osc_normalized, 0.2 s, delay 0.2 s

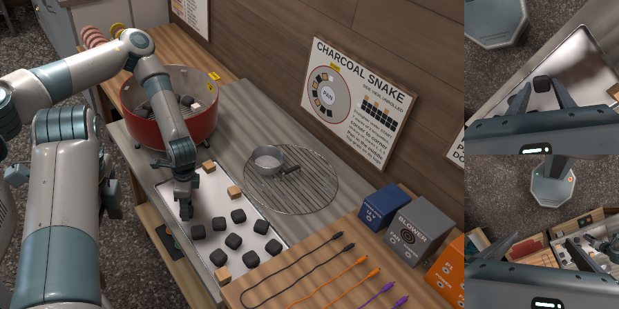R 380 -81 442, 0 0 -100, 0 100 0, 128. L 467 317 31, 0 0 -100, 4 100 0, 56. Base. Camera 578 -454 1034, 3 72 -70, 100 -1 3

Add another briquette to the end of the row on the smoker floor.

[0.000, 0.000, 0.000, 0.000, 0.000, 0.000, -1.00, -0.004, 0.007, 0.093, 0.000, 0.000, 0.000, 0.46, 0.000, 0.000, 0.000]
